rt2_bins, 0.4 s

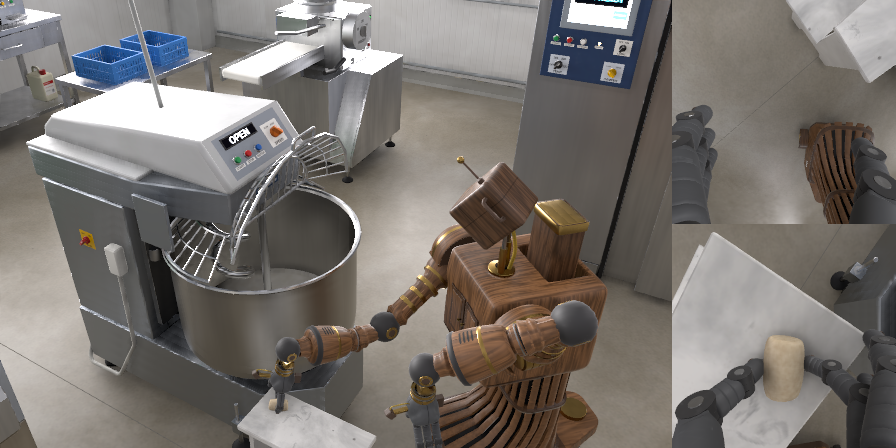R 740 -69 524, 19 -3 -98, -14 -99 0, 35, tips 0 -27 145, 23 80 145, 0 25 147, -23 80 144. L 435 370 799, 0 0 -100, 0 -100 0, 126, tips 0 76 145, 23 -74 147, 0 -74 147, -23 -74 147. Camera 867 1313 2087, -20 -82 -54, -97 24 -1

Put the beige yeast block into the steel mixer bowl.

0 128 128 127 128 128 128 175 128 126 128 128 128 128 128 130 128 128 128 128 128 128 128 128 128 128 0 128 128 128 128 128 128 128 128 128 128 128 128
